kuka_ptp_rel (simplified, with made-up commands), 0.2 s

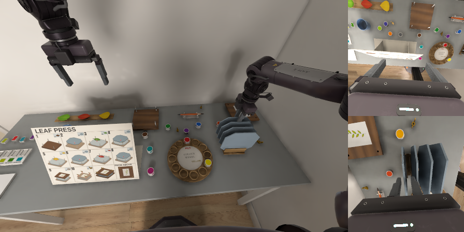R joints 104 42 -123 65 -72 19 24, 583 -374 187, 0 1 -100, -100 2 0, 26. L joints 145 24 -142 77 -84 52 122, 540 263 460, 0 0 -100, 0 -100 0, 110. Torso joints 799. Base. Camera 136 -6 709, 67 -4 -74, -6 -100 0

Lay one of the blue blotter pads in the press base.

R: PTP_REL {A1 -0.63, A2 -0.04, A3 0.04, A4 -0.14, A5 0.56, A6 -0.21, A7 0.10}
L: PTP_REL {A1 0.09, A2 0.07, A3 0.04, A4 0.14, A5 -0.01, A6 -0.04, A7 0.06}
